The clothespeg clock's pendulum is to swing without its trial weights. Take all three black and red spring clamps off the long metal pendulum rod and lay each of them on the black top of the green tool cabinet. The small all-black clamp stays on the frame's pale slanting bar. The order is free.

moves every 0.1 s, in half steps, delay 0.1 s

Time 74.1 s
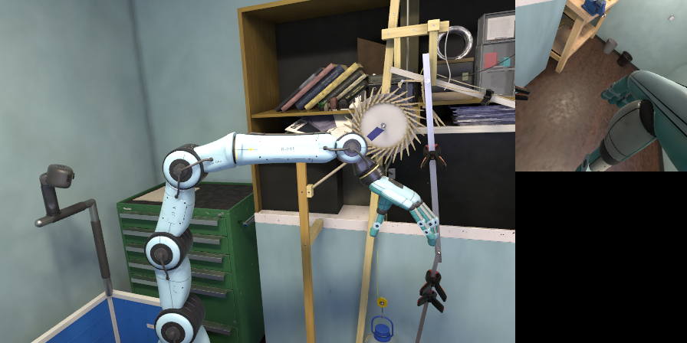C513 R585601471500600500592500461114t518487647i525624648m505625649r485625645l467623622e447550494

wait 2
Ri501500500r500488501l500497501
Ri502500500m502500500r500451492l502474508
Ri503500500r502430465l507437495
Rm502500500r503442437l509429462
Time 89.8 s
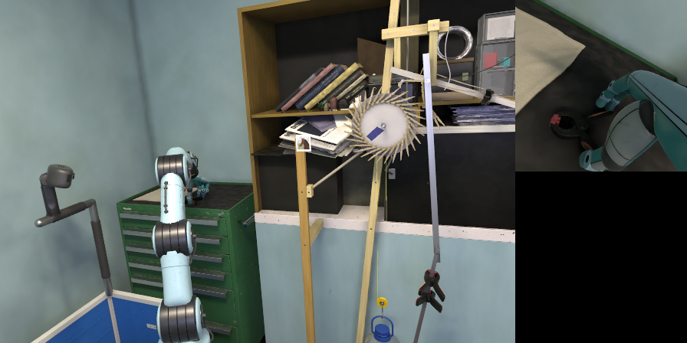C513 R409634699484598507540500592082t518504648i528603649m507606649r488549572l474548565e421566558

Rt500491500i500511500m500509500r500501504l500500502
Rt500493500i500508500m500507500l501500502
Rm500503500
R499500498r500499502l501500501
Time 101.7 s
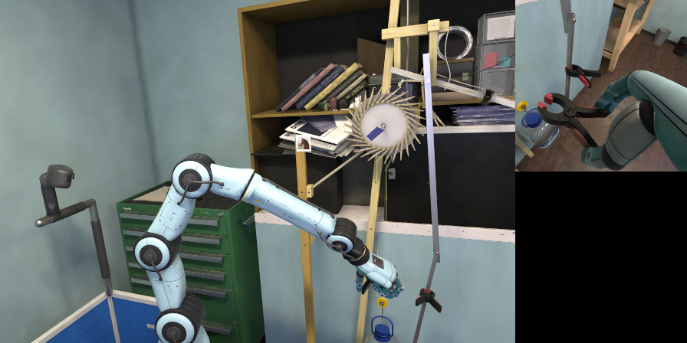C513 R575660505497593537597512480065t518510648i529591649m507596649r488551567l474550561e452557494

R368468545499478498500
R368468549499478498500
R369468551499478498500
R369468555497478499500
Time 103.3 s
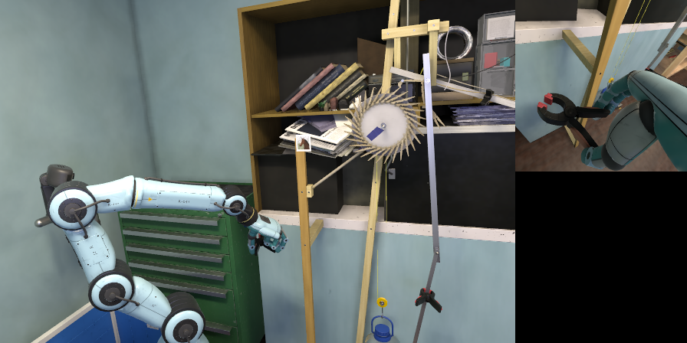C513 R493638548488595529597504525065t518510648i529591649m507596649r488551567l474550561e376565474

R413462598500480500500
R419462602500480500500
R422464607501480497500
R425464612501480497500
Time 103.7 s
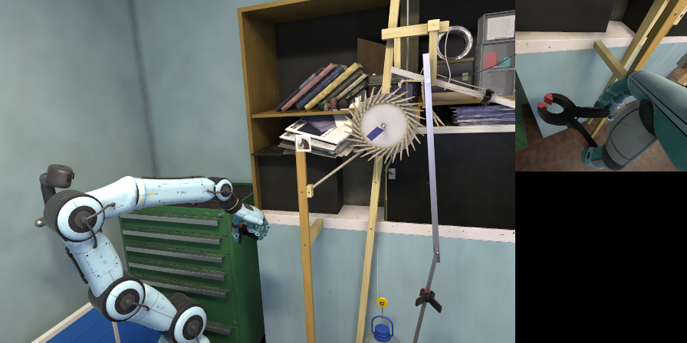C513 R479632564486596526593504536065t518510648i529591649m507596649r488551567l474550561e386566455

R427466620502480499500
R429466626500478500500
R434470630500478500500
R437470633499478498500t504536494
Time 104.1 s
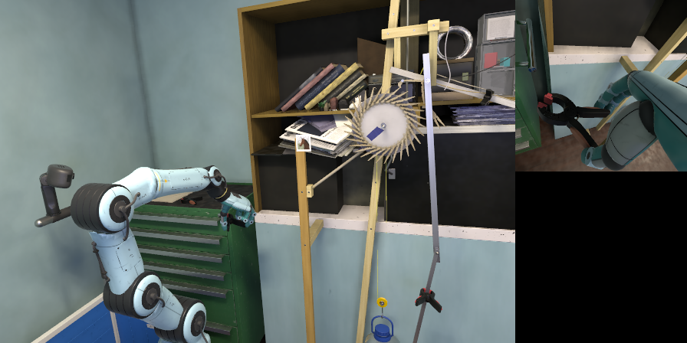C513 R467627583485596523589502546065t518510648i529591649m507596649r488551567l474550561e405562451

R441472635499480498500
R446474637499480498500
R450476640502480499500
R455478642502478499500
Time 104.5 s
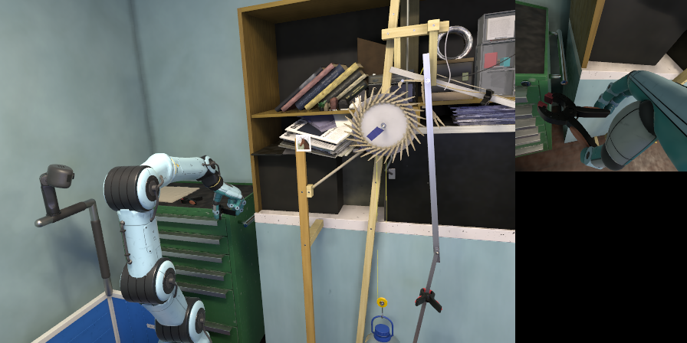C513 R458623604484597520583502556065t519510648i529591649m507596649r488551567l474550561e419555465

R458480643502478499500
R462482645501478497500
R465482643501480497500
R469484646501480497500
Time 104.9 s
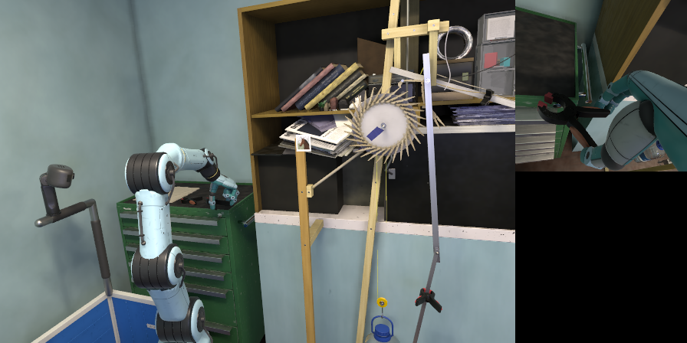C513 R451619627483597517575501566065t519510648i529591649m507596649r488551567l474550561e425551485

R471484645501480497500
R474486648499480498500t501536494
R476488647499480498500
R479488648501480497500
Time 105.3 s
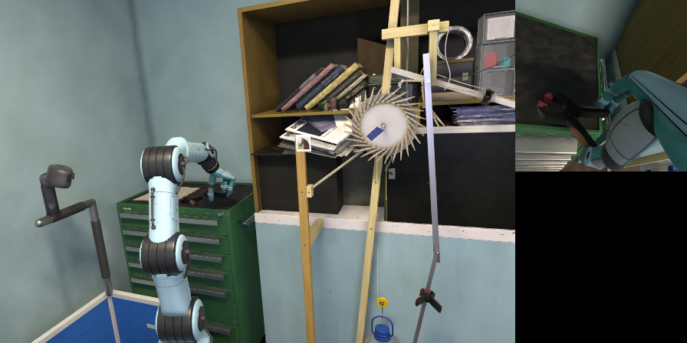C513 R446617651483598514567501574065t519510648i529591649m507596649r488551567l474550561e428551507

R481490649501480497500
R483490648501480497500
R486492649501480497500
R484492649502480499500
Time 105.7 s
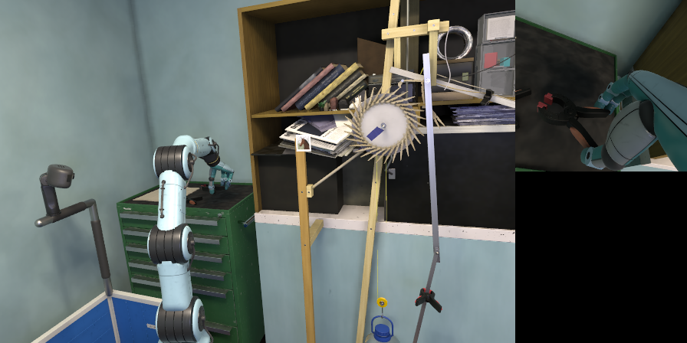C513 R444615675484598511558501582065t518510648i529591649m507596649r488551567l474550561e429554530

R486492649501480497500
R486496649501480497500
R485504647501480497500
R488526641502482499500
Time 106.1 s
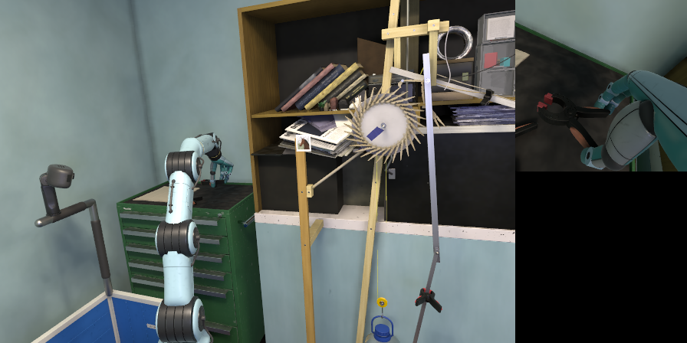C513 R441614699484598508548501588065t518510648i529591649m507596649r488551567l474550561e431563554

R490550631502486499500
R493576609
R497592587502496499500
R500588561
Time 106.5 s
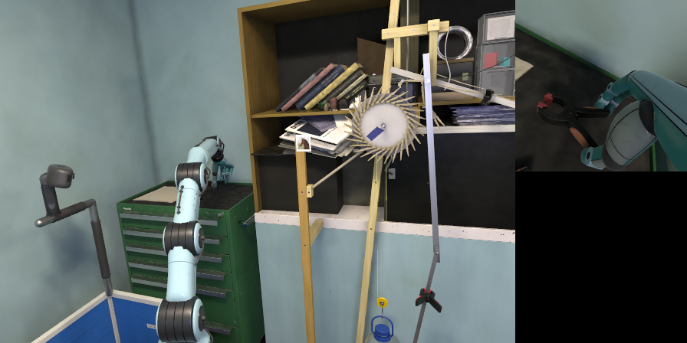C513 R440622719485599506541501591065t518510648i529591649m507596649r488551567l474550561e432578577

R500574540
R499546521
R500522509
hold
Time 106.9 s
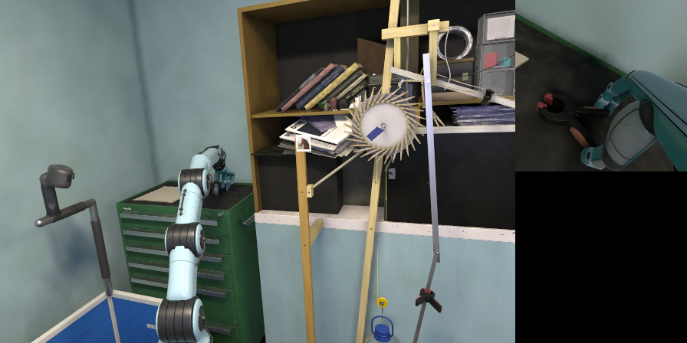C513 R440634726485599506540500591065t518510648i529591649m507596649r488551567l474550561e433585584

hold
hold
hold
Rt501519499i499491499m500491499
Rt500501500i500499500m500499500
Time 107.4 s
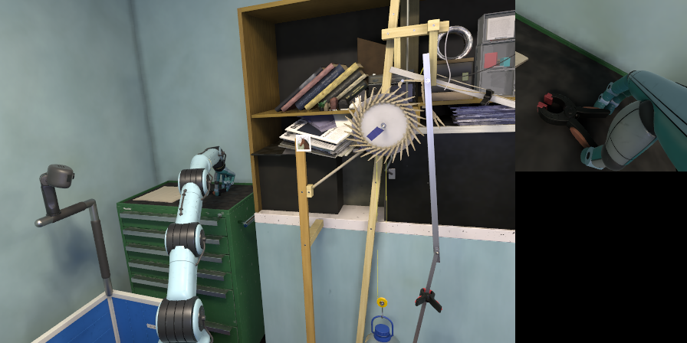C513 R440634726485599507541500591066t518510648i529591649m507596649r488551567l474550561e433585584

Rt500502500i500501500m500499500
Rt500506500m500496499
Rt500505500i500502500m500497499
Rt500504500
Rt500501501i500505500m500500499r500500501
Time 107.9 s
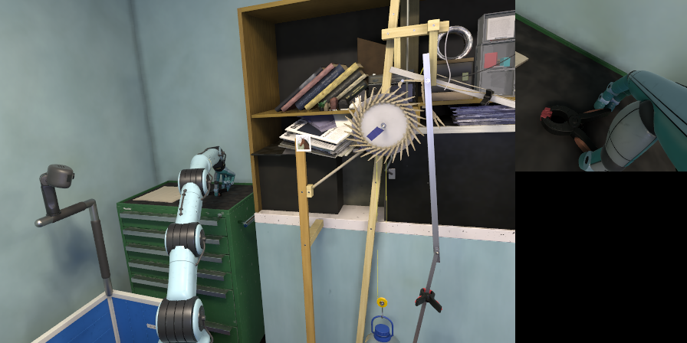C513 R440634726485599507541500591076t518504648i529592649m508602649r488551567l474550561e433585584

Rt499499501i500511500m500504500r500498505l500500503
Rt499497500i499515500m500508500r500499504l500499504
Rt499493500i499514500m500513500r500497505l501497507
Rt500491500i499512500m500516500r500499506l500498504
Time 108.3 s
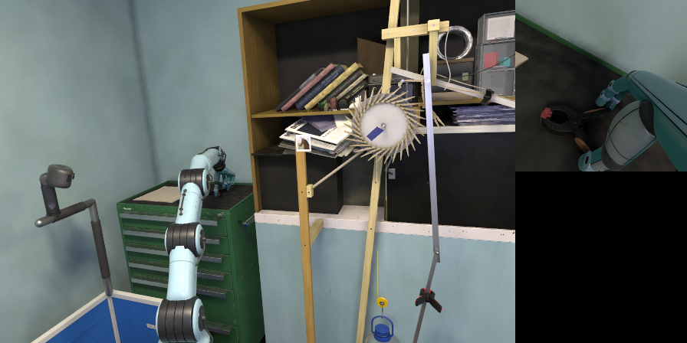C513 R440634726485599507541500591088t518501648i528606649m508608649r488549571l474549564e433585584

Rt500491500i500510500m500516499l500500503
Rt501496500m500509500r500501504l500500502
Rt501500500m500499500r500500503
Rt500501500i500501500m500494501l501500502
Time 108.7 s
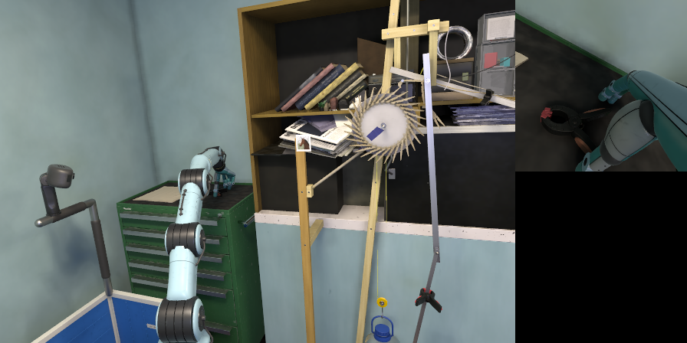C513 R440634726485599507541500591112t518492648i528618649m508625649r488548577l474547569e433585584

Rl501500501
Rl501499501
Rm500498500l500499501
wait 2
R499466498
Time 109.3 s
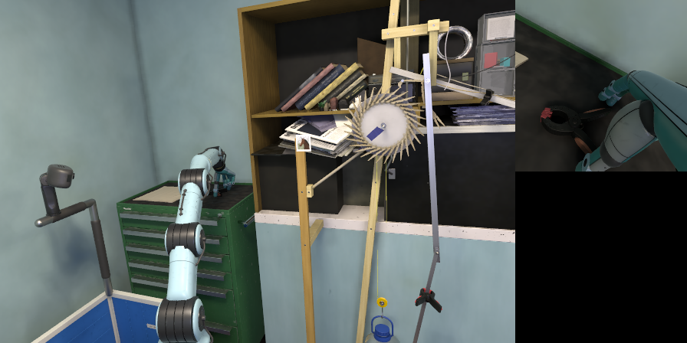C513 R440634726485599507541500591108t518492648i528619649m508619649r488548579l474546571e433585584

R500432491
R502408465500504500500
R505410430498508501500
R507434395498512501500
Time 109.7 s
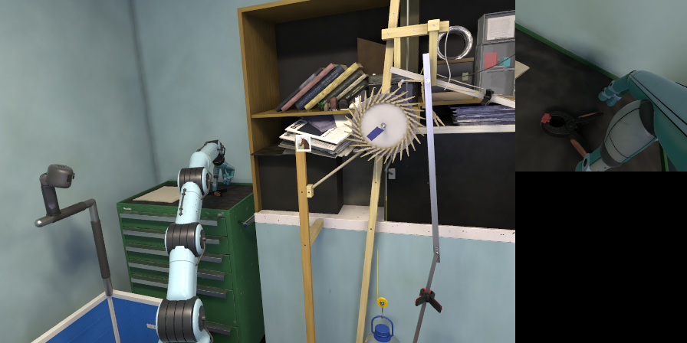C513 R440624723485599507542500591108t518492648i528619649m508618649r488548579l474546571e433584583

R509462372496516502500
R512486359496518502500
R512496357496518502500
R512496355496518502500
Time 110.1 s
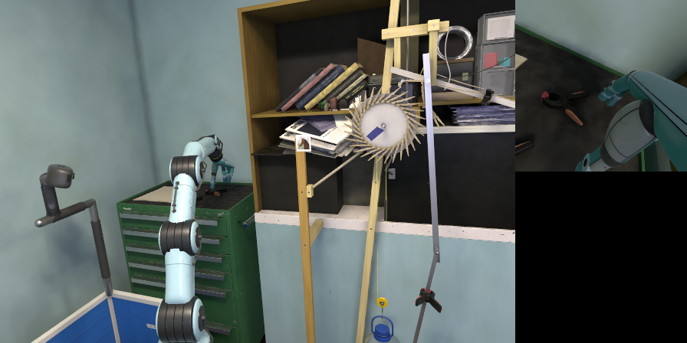C513 R442617703484598508550501587108t518492648i528619649m508618649r488548579l474546571e432569564

R512498355496518500500
R512496355496518500500
R512496355496518500500
R512498355494520501500
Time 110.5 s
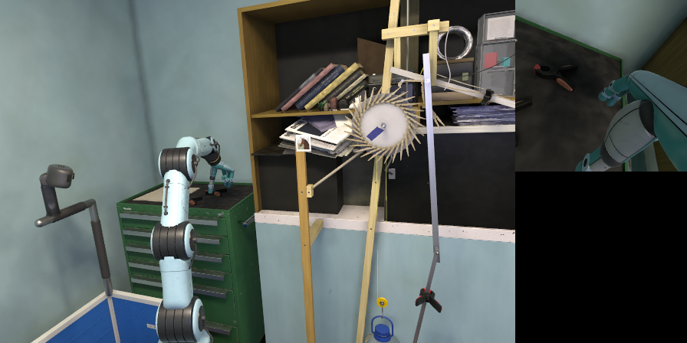C513 R444617678484598509559502581108t518492648i528619649m508618649r488548579l474546571e430558541

R512498355494520501500
R516500355494520501500
R519498356496518500500
R521500357496518502500
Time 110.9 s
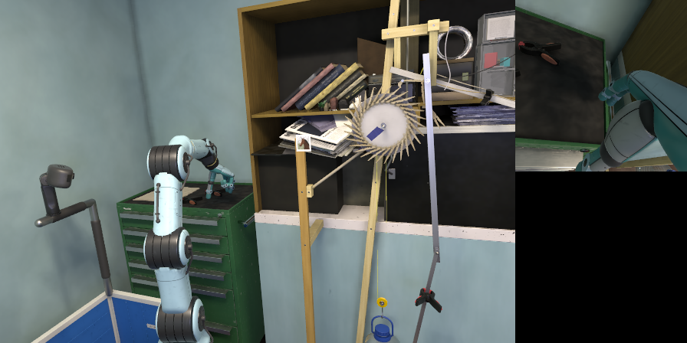C513 R446617654484598509567504574108t518492648i528619649m508618649r488548579l474546571e428552519

R524502358496518502500
R529504358494520501500
R532506360494520501500
R537508362494520501500
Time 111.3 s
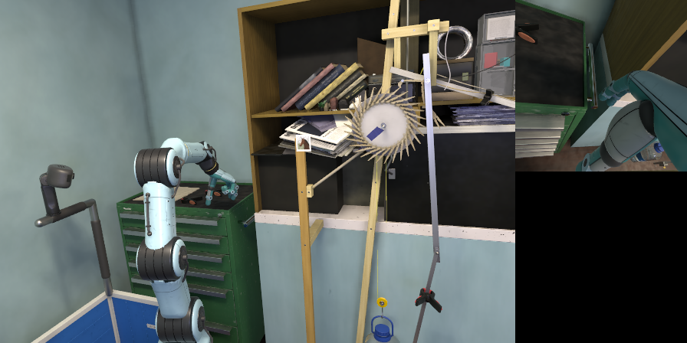C513 R450617630484598509575506566108t518492648i528619649m508618649r488548579l474546571e427550497

R540510363494518501500
R545512363494518501500
R548514365496518500500
R554516367496520500500
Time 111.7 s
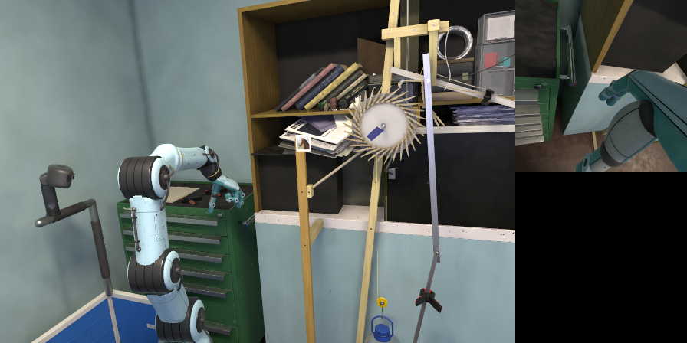C513 R457619607484598509582508557108t518492648i528619649m508618649r488548579l474546571e423552477

R559518369496520500500
R564520373494520501500
R569524375494518501500
R575526379494518501500
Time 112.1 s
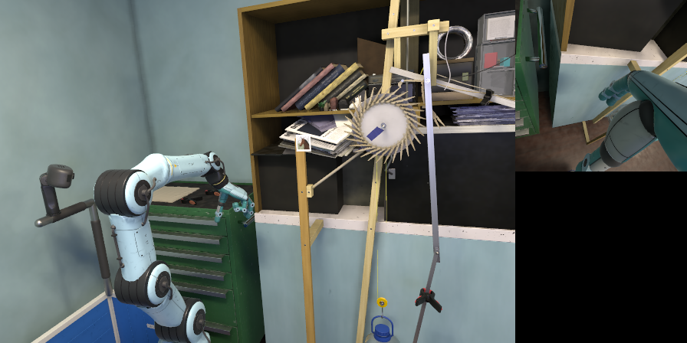C513 R467623586484598509587510547108t518492648i528619649m508618649r488548579l474546571e414557461

R579528381496520500500
R584530388496520500500
R590534391496520500500
R596536397496520500500
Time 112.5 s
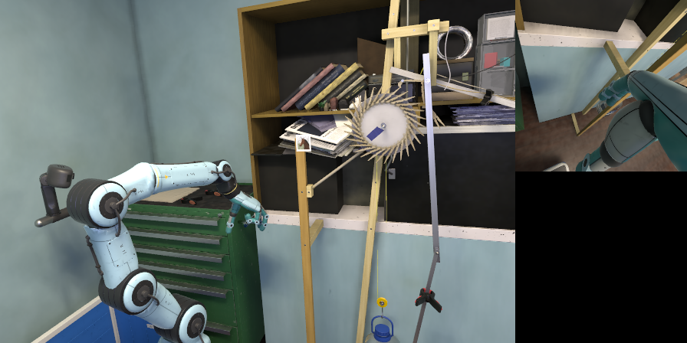C513 R480628566484598510592512538108t518492648i528619649m508618649r488548579l474546571e400560457

R599538400496520500500
R605536406495520498500
R610536408495520498500
R615536412495520498500
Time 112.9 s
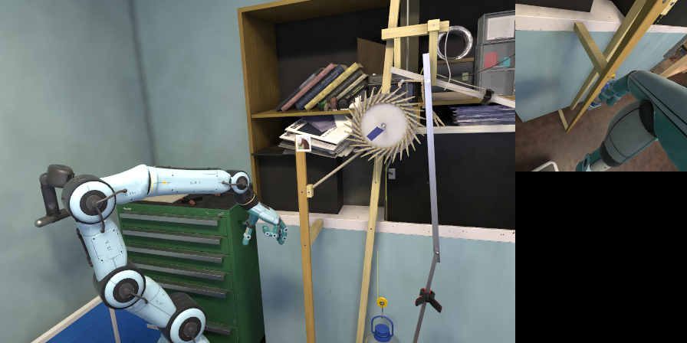C513 R496634550484598510595513527108t518492648i528619649m508618649r488548579l474546571e389561469

R616536414496520500500
R620534419496520500500
R624532421495520498500
R626532425495520498500
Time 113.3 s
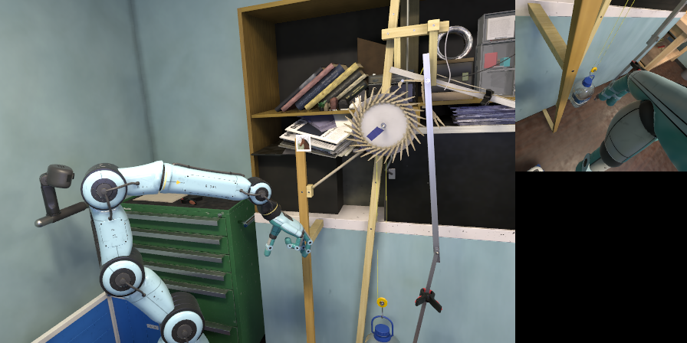C513 R515640536484598510598514516108t518492648i528619649m508618649r488548579l474546571e393557484

R627530428495520498500
R629530432496518500500
R633528435496518500500
R634526436496520500500
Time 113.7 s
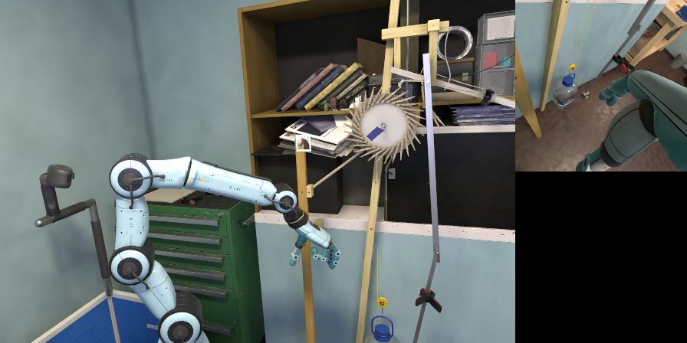C513 R536645524484598510599515505108t518492648i528619649m508618649r488548579l474546571e410553493

R636526440496520500500
R637524444496520500500
R639524447496520500500
R640522449495520498500
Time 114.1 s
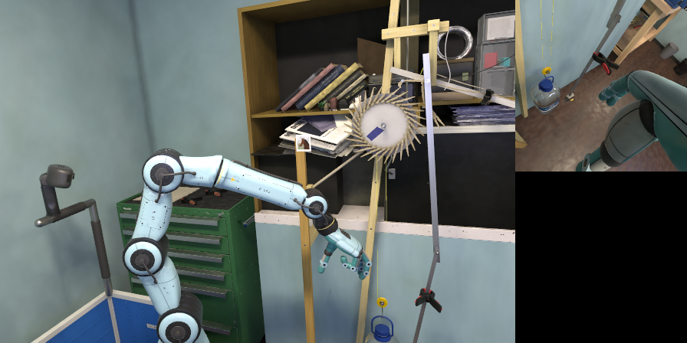C513 R557650514484598510598517494108t518492648i528619649m508618649r488548579l474546571e431552497

R641522451495520498500
R643522454495518498500
R644520456497518499500
R643520459497520499500
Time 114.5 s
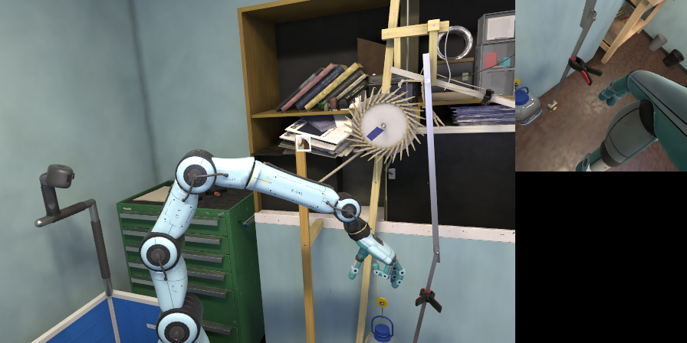C513 R580653507485598510597517483108t518492648i528619649m508618649r488548579l474546571e453555498

R644518461497520499500
R646520466496520500500
R646522473496520500500
R637528500496518500500
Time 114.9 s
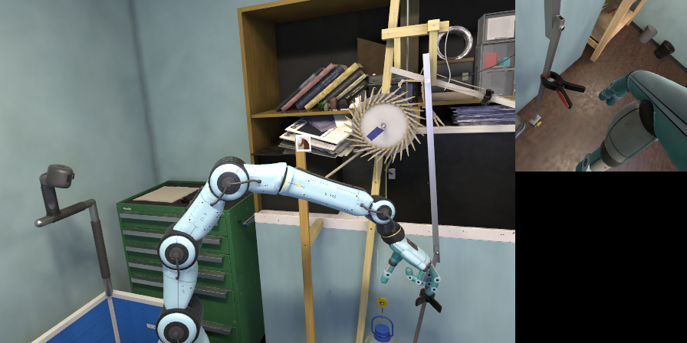C513 R603656500485598510594518472108t518492648i528619649m508618649r488548579l474546571e475562497

R625532529497518499500
R593534551497516499500
R566530559497512499500
R536520544498508496500
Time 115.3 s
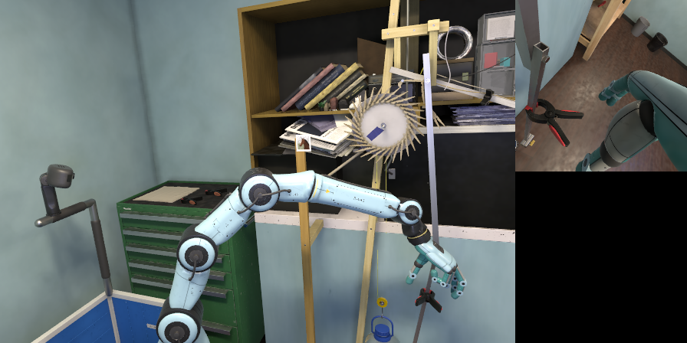C513 R622661505485598510591518462108t518492648i528619649m508618649r488548579l474546571e495572500

R517512525499504498500
hold
hold
hold
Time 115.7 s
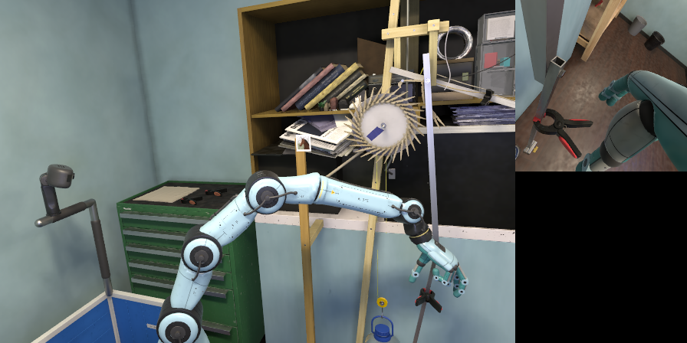C513 R625663509486598510590517460108t518492648i528619649m508618649r488548579l474546571e499575503

hold
R496522502t500503500i500497500m500497500
R493544504t500505500i500496500m500495500
R489568505i500496500m500495500
R488576508t500504500i500496500m500495500
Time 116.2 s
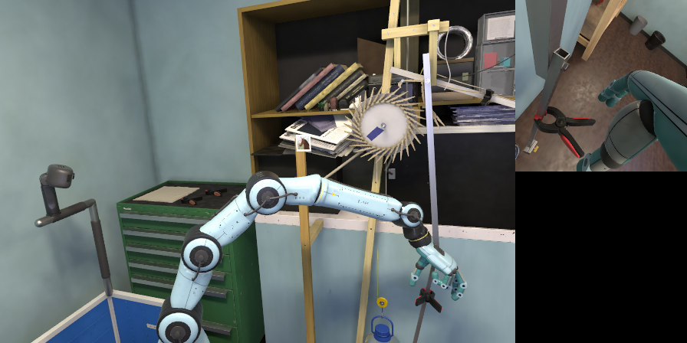C513 R625667509486598510590517460100t518496648i528615650m508615649r488548579l474546571e499576503

R488572508t500504500i500496500m500495500
R489560505t500504500i500496500m500495500
R495536503t500504500i500496500m500495500
Rt500504500i500496500m500495500
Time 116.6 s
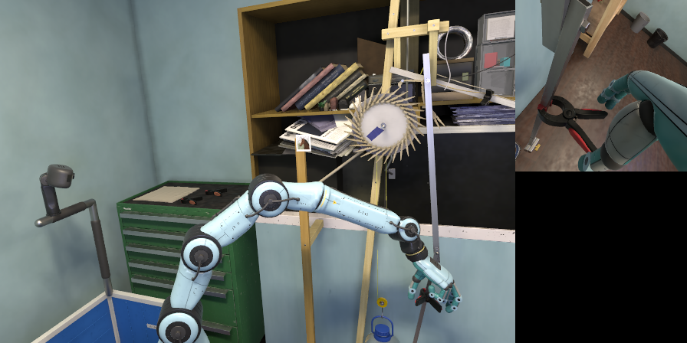C513 R623679510486598510590517460090t518501648i528610650m508608649r488548579l474546571e501578504

R498506501t500504500i500496500m500495500
Rt500504500i500496500m500495500
Rt500504500i500496500m500495500
Rt500504500i500496500m500495500
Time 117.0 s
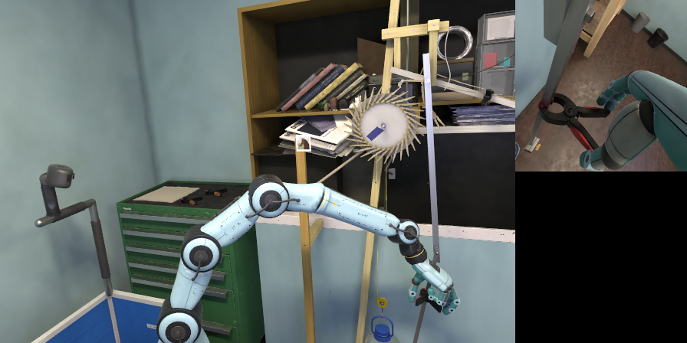C513 R623680510486598510590517460079t518506648i528605649m507602649r488548579l474546571e501579504

Rt500504500i500496500m500495500
Rt500504500i500496500m500495500
Rt500499500i500496500m500500499
Ri500496500m500501500
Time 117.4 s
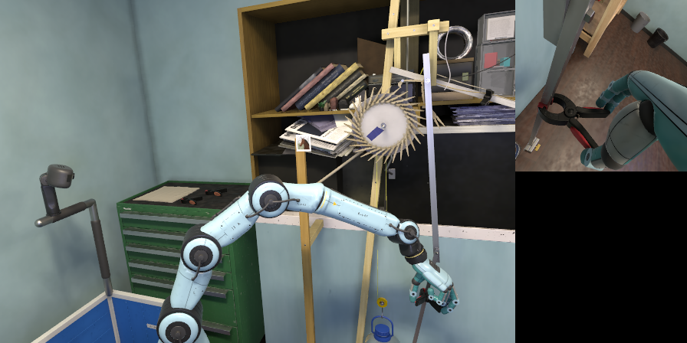C513 R623680510486599510590517460072t518509648i528600649m507598649r488548579l474546571e501579504

Ri500496500
Ri500495500
Ri500495500
Ri500495500
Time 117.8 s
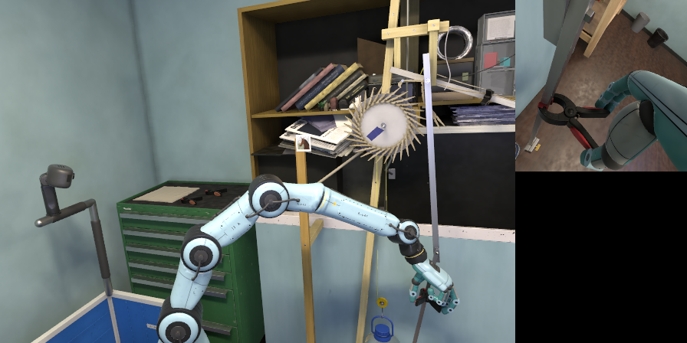C513 R623680510486599510590517460071t518508648i528594649m507599649r488548579l474546571e501578504

Ri500495500
Rt500506500i500497500m500497500
Rt501520499i499492499m500491499r500500497l501500498
Rt502533496i499486497m500485497r500500496l501501497
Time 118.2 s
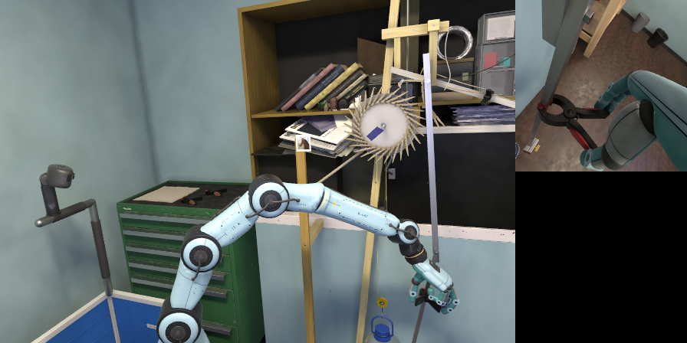C513 R623680510486598510590517460068t518508648i528591650m507598649r488548579l474546571e501579504

Rt502535495i498483496m500485496
Rt502536494i498481496m499482496r500500496l501501497
Ri498481496l501500497
Rr500500497l500500497
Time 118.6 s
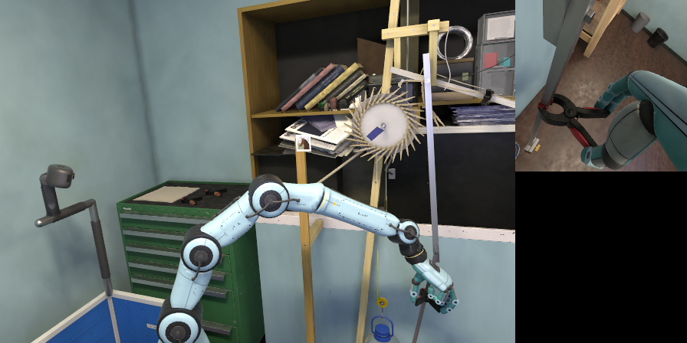C513 R623680511486598510590517460064t518511648i528590649m507596649r489548574l475548567e501579504

Rm500483496r500501497l500500497
hold
R497500495t501536494r499501497l500501497
R493498486
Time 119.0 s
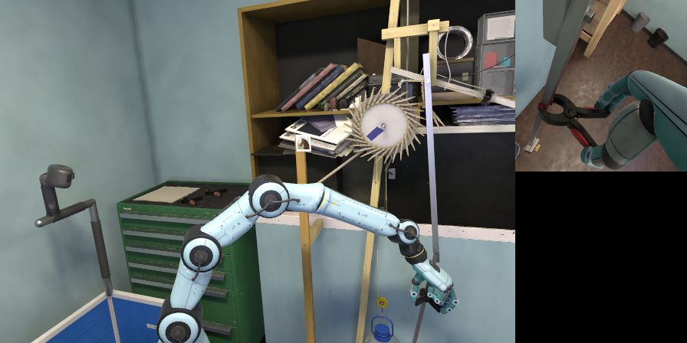C513 R623680511486598510590517460064t519511648i528590649m507596649r489549570l475548563e501579504

R489498474r500501497
R484496463r500501498l500501499
R473492451
R455486438500498500500r499502499
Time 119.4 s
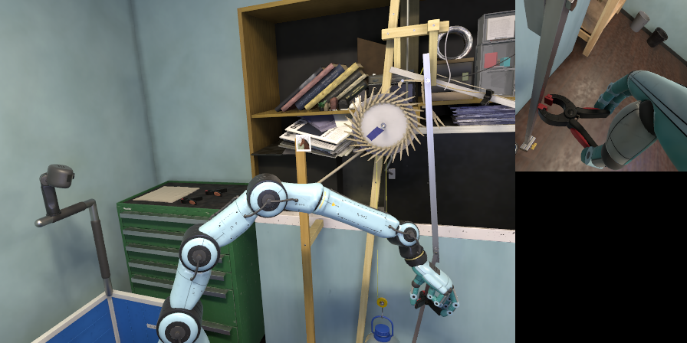C513 R621680506486598510590517460065t518511648i528590649m507596649r488550567l474549561e500578502

R430480441500494500500
R401472460502488499500
R381464487502482499500
R371460507504480498500
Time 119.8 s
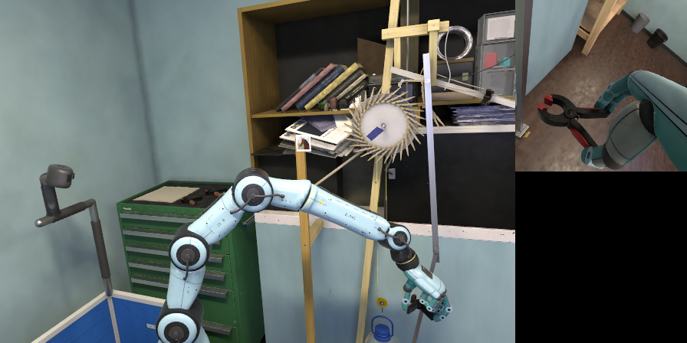C513 R609677498486598510592517464064t518511648i528590649m507596649r488551567l474549561e490571498

R369460520504478498500
R368462527503478501500
R366462532503476501500
R368462536503478501500
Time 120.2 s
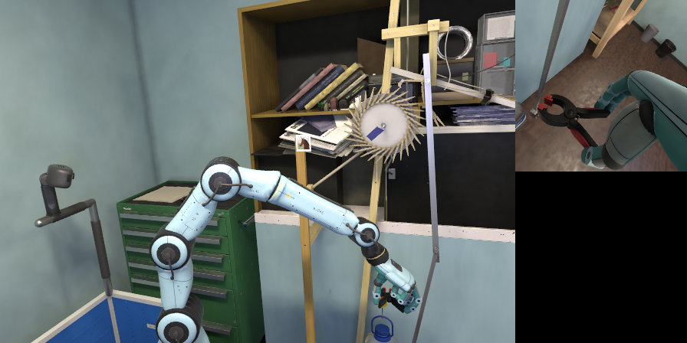C513 R587670501486599509596516475064t518511648i528590649m507596649r488551567l474549561e470562497

R368462540504478500500
R371464546504478500500
R371464550504476500500
R372466554504476500500
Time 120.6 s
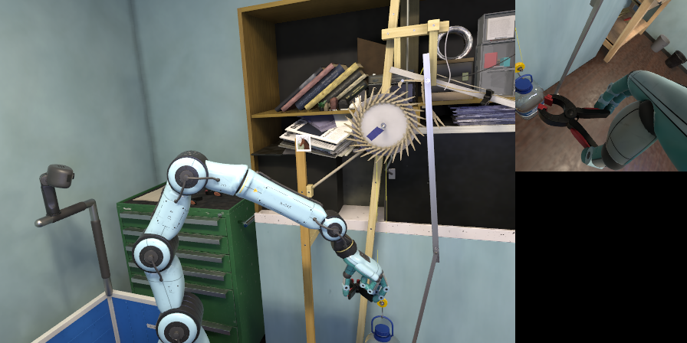C513 R565664507486599509598515488064t518511648i528590649m507596649r488551567l474549561e448555497

R373466555504476500500
R375468559504476503500
R377468563504478503500
R379470566505478502500
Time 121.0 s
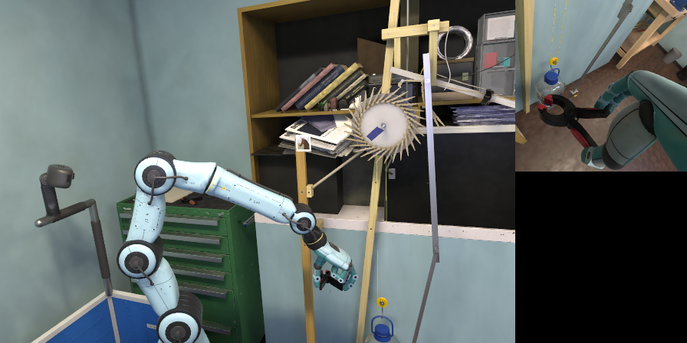C513 R544659517486599509599514502064t518511648i528590649m507596649r488551567l474549561e426553497

R381470570504478500500
R380470572504476500500
R382470576504476500500
R385472579504476500500
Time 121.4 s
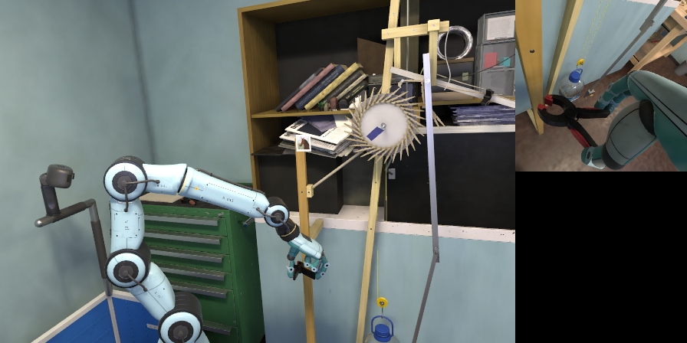C513 R524654528486599508598513514064t518511648i528590649m507596649r488551567l474549561e406555492

R387474582505476502500
R388474584505476502500
R390476588505478502500
R392476591504478500500
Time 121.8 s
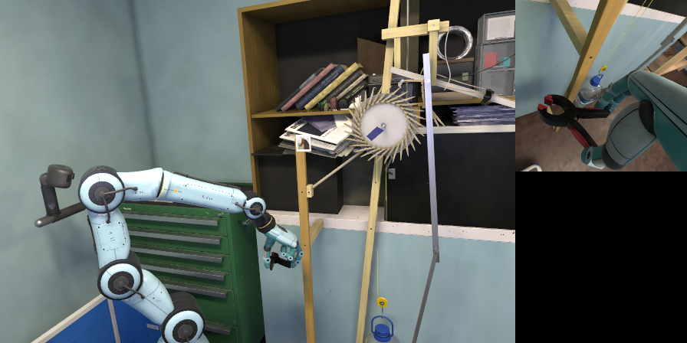C513 R505650541485599508595512528064t518511648i528590649m507596649r488551567l474549561e392558482

R395476594504478500500
R397476597505476502500
R401476600505476502500
R402474604505476502500
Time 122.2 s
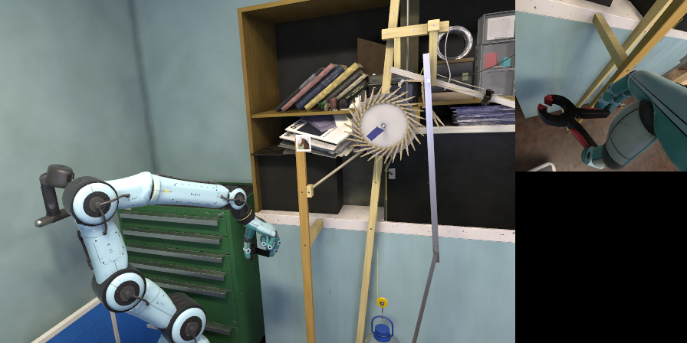C513 R488646557486599508591510540065t518511648i528590649m507596649r488551567l474549561e391561467

R407472608505476502500t503536493
R411470612505476502500
R418470616505478502500
R423468618505478502500
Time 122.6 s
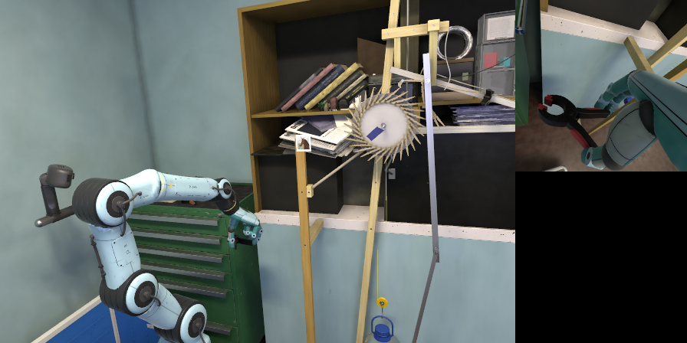C513 R473642574485599507585509552065t518510648i528590649m507596649r488551567l474549561e403560458

R428468622505478502500
R433466624504476500500
R437466628504476500500
R445464629506476499500
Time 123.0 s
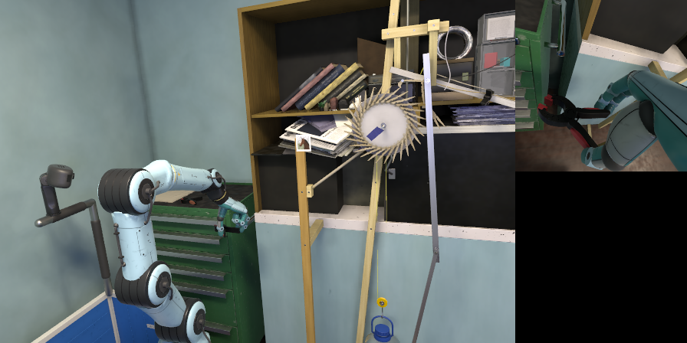C513 R461637594485599507578508562065t518510648i528590649m507596649r488551567l474549561e416557464

R451464633507478501500
R456462634507478501500
R462462636505478502500
R468460635504476500500
